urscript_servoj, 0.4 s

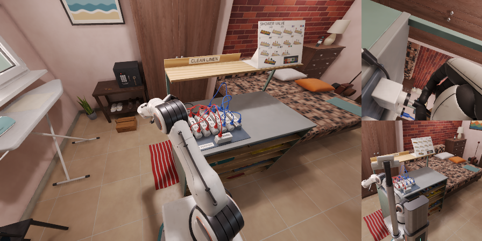R joints -18 47 79 -113 92 22, 750 -70 968, -21 -93 -30, 97 -24 7, 0, tips 25 51 154, 27 79 157, 9 64 89, -15 62 79, -32 60 72. Torso joints 470. Base. Head -15 43. Camera 22 136 1542, 71 -19 -68, -26 -97 0
servoj([-0.3075, 0.8234, 1.3813, -1.9690, 1.6132, 0.3777])
rq_move(255)
set_thumb([0.025, 0.051, 0.154])
set_index([0.027, 0.079, 0.157])
set_middle([0.009, 0.064, 0.089])
set_ring([-0.015, 0.062, 0.079])
set_little([-0.032, 0.060, 0.072])
set_torso([0.470])
set_base([0.000, 0.000, 0.0000])
set_head([-0.2617, 0.7505])

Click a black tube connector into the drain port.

servoj([-0.3133, 0.8389, 1.3744, -1.9976, 1.6413, 0.3571])
set_thumb([0.029, 0.074, 0.142])
set_index([0.030, 0.058, 0.144])
set_little([-0.031, 0.060, 0.072])
